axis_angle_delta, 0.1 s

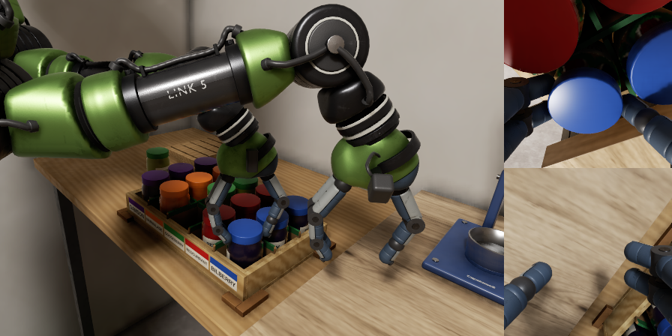R 341 -460 141, 0 0 -100, -58 81 0, 56, tips 0 -37 146, 12 36 146, -12 36 146. L 324 -290 93, -9 -14 -99, 82 -57 1, 47, tips 0 31 145, 12 -33 146, -12 -32 146. Base. Camera -4 -600 380, 68 63 -38, 70 -72 5

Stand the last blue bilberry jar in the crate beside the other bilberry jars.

right rotation: -0.11 0.99 0.00 0.1; gripper: 5.7; thumb: 0.0 0.0 0.0; index: 0.0 0.1 0.0; middle: 0.0 0.0 0.0
left position: -0.1 0.0 -0.1; rotation: 0.83 0.56 -0.01 0.1; gripper: 3.2; thumb: 0.0 -1.7 -0.4; index: 0.0 1.6 -0.4; middle: 0.0 1.5 -0.4
base: 0.0 0.0 0.0
